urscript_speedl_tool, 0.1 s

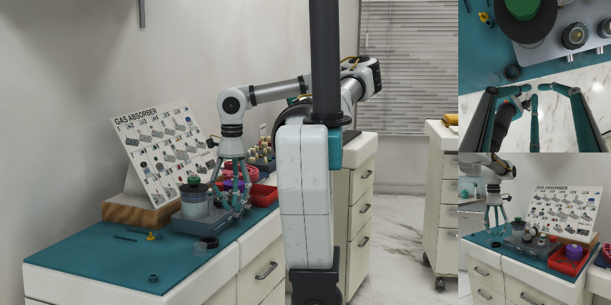R 5 556 1609, 0 100 -1, 94 0 33, 16, tips 0 -14 199, 13 7 199, -12 7 199. Base. Camera 665, 0 24 97, 100 1 0

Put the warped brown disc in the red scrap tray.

speedl(in_tool([0.208, 0.080, -0.046, 0.01, 0.02, 0.70]), a=5)
rq_move(245)
set_thumb([0.000, 0.002, 0.009])
set_index([0.000, 0.000, 0.000])
set_middle([0.000, 0.000, 0.000])
set_base([0.000, 0.000, 0.00])
